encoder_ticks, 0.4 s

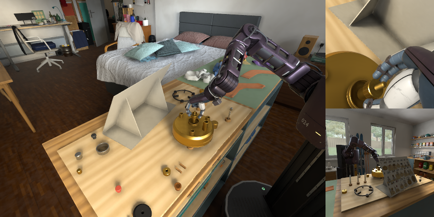R joints 127 30 -130 110 76 -70 109, 528 -131 142, 0 0 -100, 87 -49 0, 31, tips 13 17 105, 20 61 105, 5 61 105, -9 35 51, -18 33 46. Torso joints 623. Base. Camera 675 428 573, -1 -82 -58, -100 2 -1
3488,2385,570,3300,2912,1247,3286,31,13,17,105,20,61,105,5,61,105,-9,35,51,-18,33,46,623,0,0,2048

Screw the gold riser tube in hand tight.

3442,2565,640,3318,2910,1493,2698,31,13,17,105,20,60,105,5,61,105,-9,33,55,-18,33,49,622,0,0,2048
